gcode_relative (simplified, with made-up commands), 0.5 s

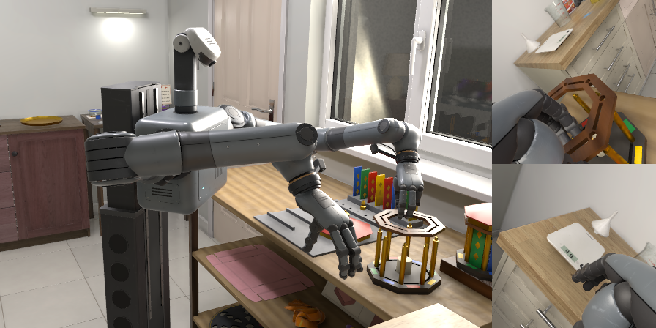R 500 -328 226, 0 0 -100, 85 -53 0, 96, tips 17 -13 122, 29 106 123, 6 107 125, -18 107 121. L 635 147 169, -2 -3 -100, -28 96 -2, 27, tips 17 -26 123, 26 -70 125, 6 -69 124, -14 -42 56. Base. Camera 601 -1248 665, -28 92 -27, 96 29 2

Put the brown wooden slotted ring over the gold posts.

T2 G91 G1 X1.2 Y-0.5 Z-13.2 A-0.1 B-0.1 C0.3 S12.6
